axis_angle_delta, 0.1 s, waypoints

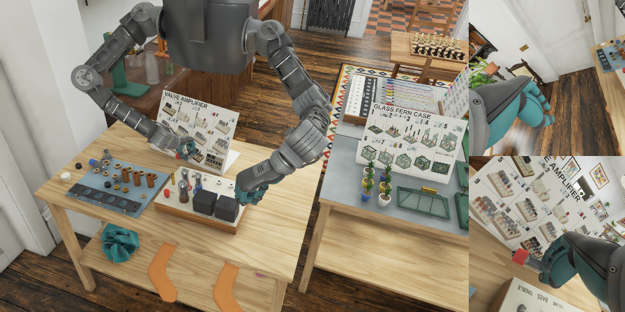R 155 -48 934, -11 23 -97, -98 15 15, 23, tips 15 28 124, 23 66 125, 7 65 125, -10 43 56. L 652 371 1289, 2 -5 -100, -49 87 -5, 4, tips 15 -33 124, 16 -61 125, 7 -43 74, -10 -40 66. Base. Camera 1247 519 1936, -74 -24 -63, -33 94 3

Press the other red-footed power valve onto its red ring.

right position: 2.7 4.7 2.1; rotation: 0.81 -0.29 -0.52 16.5; gripper: 0.9; thumb: 0.5 3.7 -1.7; index: -0.3 -2.0 -0.7; middle: -0.2 -2.0 -0.9; ring: 0.0 -0.1 0.0
left position: 0.0 0.0 0.0; rotation: 0.24 0.95 -0.18 0.2; gripper: 0.6; thumb: 0.0 0.0 0.0; index: -0.1 0.1 0.0; middle: 0.0 -0.1 -0.1; ring: 0.0 0.0 0.0
base: 0.0 0.0 0.0
